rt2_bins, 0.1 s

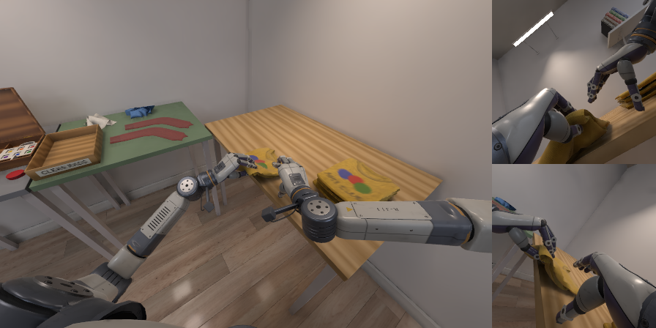R 538 37 60, 58 28 -76, 69 33 65, 94, tips 15 -8 124, 21 100 126, 4 102 125, -13 103 121, -28 102 104. L 562 135 64, 63 -66 -40, -28 29 -92, 6, tips 14 -32 125, 20 -53 126, 4 -52 127, -13 -48 122, -28 -49 109. Base. Head 17 40. Camera 131 25 456, 73 23 -64, 30 -96 0

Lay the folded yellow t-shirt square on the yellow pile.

0 129 127 128 127 128 132 6 128 128 128 128 128 128 128 128 128 128 128 128 128 128 128 128 127 131 128 128 128 255 128 128 128 128 128 128 128 128 128 128 128 128 128 128 128 128 128 128 128 128
